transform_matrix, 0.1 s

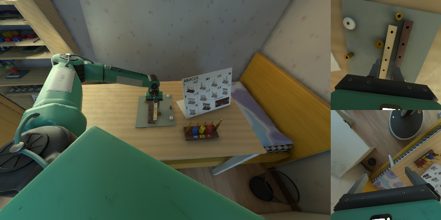R 375 -418 463, 0 0 -100, 0 100 0, 110. L 562 342 52, 0 0 -100, -48 88 1, 34. Base. Head 27 51. Camera 122 34 660, 56 29 -78, 45 -89 0
right matrix: -1.000 -0.001 -0.002 0.375 -0.001 1.000 0.001 -0.418 0.002 0.001 -1.000 0.463; gripper: 0.110
left matrix: -0.878 -0.479 -0.004 0.562 -0.479 0.878 0.005 0.342 0.001 0.006 -1.000 0.052; gripper: 0.034
base: 0.000 0.000 0.000
head: 0.470 0.889

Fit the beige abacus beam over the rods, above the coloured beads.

right matrix: -1.000 -0.001 -0.001 0.375 -0.001 1.000 0.001 -0.418 0.001 0.001 -1.000 0.463
left matrix: -0.881 -0.473 -0.005 0.562 -0.473 0.881 0.005 0.342 0.002 0.007 -1.000 0.036
head: 0.467 0.888
